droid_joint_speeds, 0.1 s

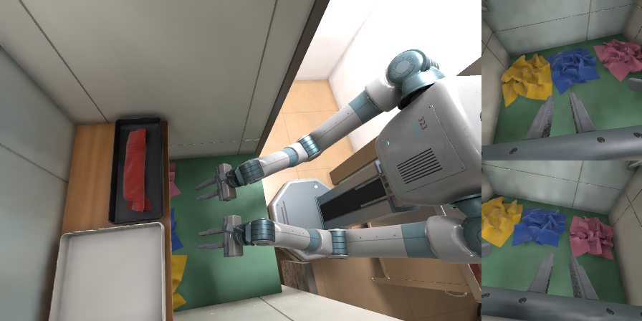R joints 24 -6 -22 93 -12 -74 20, 747 -50 930, 72 3 -70, 5 -100 0, 33. L joints 21 -3 -11 98 -5 -73 7, 744 127 931, 72 -6 -69, -8 -100 0, 33. Torso joints 848. Base. Camera 723 210 1850, -16 -38 -91, -98 14 12

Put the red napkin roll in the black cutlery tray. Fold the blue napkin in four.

[0.31, 0.03, 0.03, -0.73, 0.39, 0.47, -0.22, 0.74, 0.28, -0.01, 0.01, -0.66, 0.08, 0.30, -0.04, 0.78, 0.000, 0.000, 0.000, 0.00]
